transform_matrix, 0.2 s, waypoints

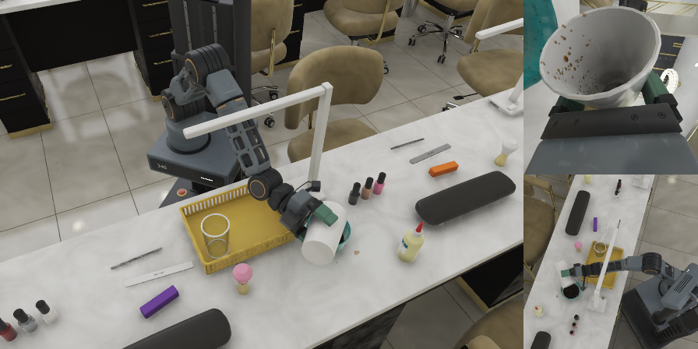R 410 552 135, 36 91 -18, -16 25 95, 84. Camera 1021 594 973, -65 -21 -73, -33 94 2
matrix: -0.918 -0.159 0.365 0.410 0.319 0.252 0.914 0.552 -0.237 0.955 -0.180 0.135; gripper: 0.084

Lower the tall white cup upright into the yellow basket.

matrix: -0.940 -0.008 0.340 0.409 0.328 0.251 0.911 0.548 -0.093 0.968 -0.233 0.141; gripper: 0.074
